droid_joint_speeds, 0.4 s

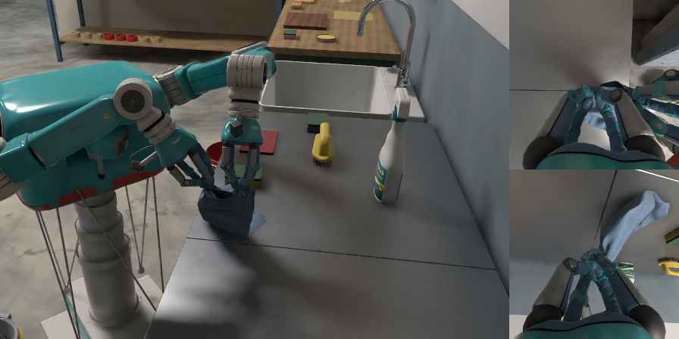R joints 101 26 -49 74 76 -81 -33, 574 55 156, 40 45 -80, -27 89 36, 0, tips 0 -3 120, 9 0 128, 0 6 124, -4 0 126. L joints 115 44 -80 63 -69 77 -44, 620 101 162, 30 -30 -91, -3 -95 30, 4, tips 0 7 124, 8 0 125, 0 -10 122, -8 0 122. Torso joints 297. Camera 1265 -362 653, -68 53 -50, 60 80 2

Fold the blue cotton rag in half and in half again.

[-0.21, 0.12, -0.07, -0.04, -0.01, 0.17, -0.24, 1.00, 0.000, 0.000, 0.000, 0.000, 0.000, 0.000, 0.000, 0.000, 0.000, 0.000, 0.000, 0.000, -0.15, -0.23, -0.08, -0.14, -0.14, -0.40, 0.01, 1.00, 0.000, 0.000, 0.000, 0.000, 0.000, 0.000, 0.000, 0.000, 0.000, 0.000, 0.000, 0.000, -0.002]
